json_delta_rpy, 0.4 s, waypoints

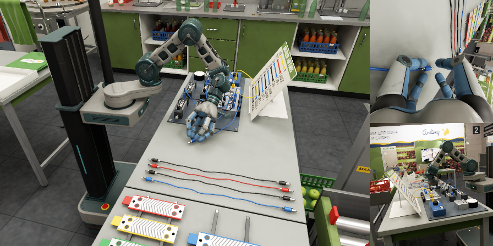R 465 -172 880, -34 -68 -65, -84 -9 54, 35, tips 0 -27 158, 27 0 157, 0 27 158, -27 0 157. Base. Camera 572 -1043 1584, -14 80 -59, 99 17 -1

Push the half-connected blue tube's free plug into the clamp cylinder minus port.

{"arm": {"position": {"x": -5.2, "y": 6.3, "z": 35.9}, "thumb": {"thumb_x": 0.0, "thumb_y": -0.3, "thumb_z": -0.3}, "index": {"index_x": 0.1, "index_y": 0.0, "index_z": 0.1}, "middle": {"middle_x": 0.0, "middle_y": 0.2, "middle_z": 0.0}, "ring": {"ring_x": -0.3, "ring_y": 0.0, "ring_z": -0.1}}}
